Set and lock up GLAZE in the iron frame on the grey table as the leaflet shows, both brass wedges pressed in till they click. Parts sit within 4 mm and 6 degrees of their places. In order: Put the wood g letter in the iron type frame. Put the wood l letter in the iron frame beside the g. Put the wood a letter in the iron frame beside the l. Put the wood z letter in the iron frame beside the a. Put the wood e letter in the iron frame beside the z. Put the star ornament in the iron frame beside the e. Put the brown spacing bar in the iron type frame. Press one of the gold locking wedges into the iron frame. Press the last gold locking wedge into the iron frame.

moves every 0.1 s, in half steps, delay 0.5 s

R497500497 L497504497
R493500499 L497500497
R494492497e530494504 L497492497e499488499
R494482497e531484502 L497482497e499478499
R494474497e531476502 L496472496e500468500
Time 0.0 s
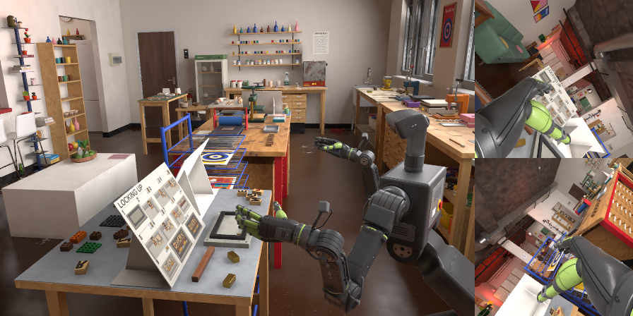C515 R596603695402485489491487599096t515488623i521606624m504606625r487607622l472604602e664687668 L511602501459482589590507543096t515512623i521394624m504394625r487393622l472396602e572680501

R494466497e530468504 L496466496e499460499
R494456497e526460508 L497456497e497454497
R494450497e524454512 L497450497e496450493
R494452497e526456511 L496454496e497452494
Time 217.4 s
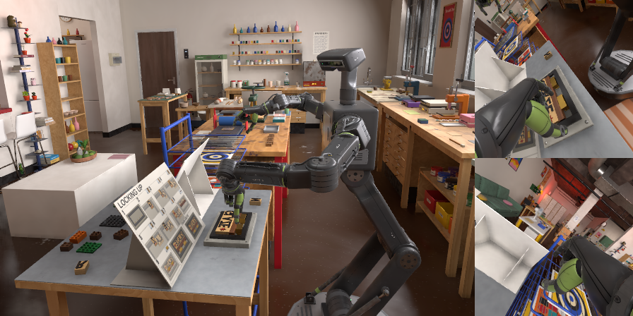C515 R501583700450587498413450501037t515511624i515582626m506544574r490540566l478540559e588562766 L496633560499600500486500401051t515498624i515408626m507456574r490460565l478461558e559582513

L499478441
L499486463
L500492483
hold
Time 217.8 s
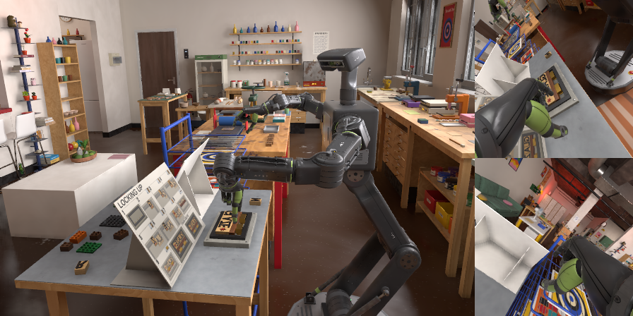C515 R501583699450587498413450501037t515511624i515582626m506544574r490540566l478540559e588562766 L495623537499600500486500401051t515498624i515408626m507456574r490460566l479461559e561578511

hold
hold
hold
hold
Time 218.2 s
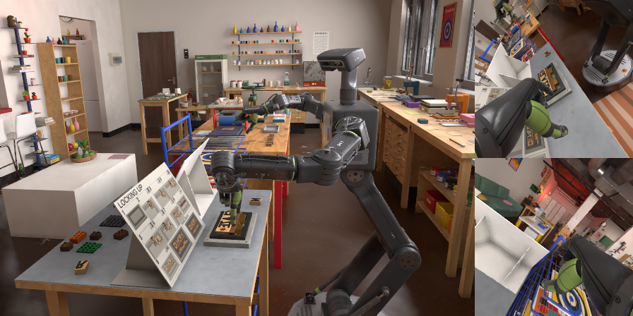C515 R501583699450587498413450501037t515511624i515582626m506544574r490540566l478540559e588562766 L494618523500600500486500401051t515498624i515408626m507456574r490460566l479461559e559576512

hold
hold
hold
hold
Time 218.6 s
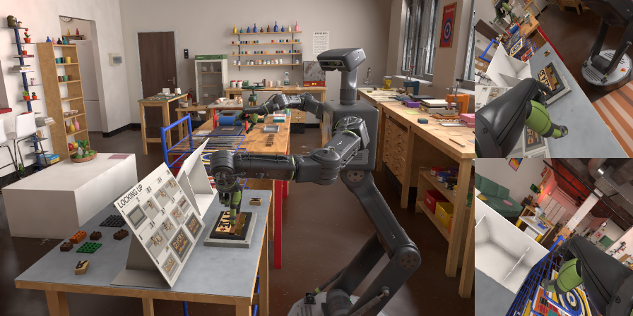C515 R501583699450587498413450501037t515511624i515582626m506544574r490540566l478540559e588562766 L494618522500600500486500401051t515498624i515408626m507456574r490460566l479461559e559576512

hold
hold
hold
hold
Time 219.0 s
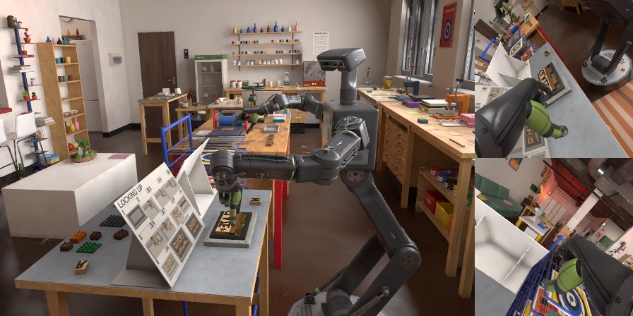C515 R501583699450587498413450501037t515511624i515582626m506544574r490540566l478540559e588562766 L494618522500600500486500401051t515498624i515408626m507456574r490460566l479461559e559576512

hold
hold
hold
hold
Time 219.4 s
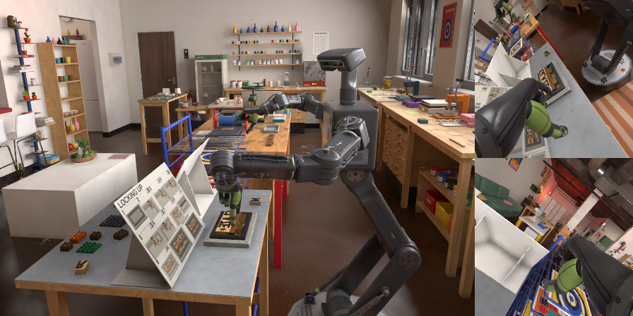C515 R501583699450587498413450501037t515511624i515582626m506544574r490540566l478540559e588562766 L494618522500600500486500401051t515498624i515408626m507456574r490460566l479461559e559576512

done
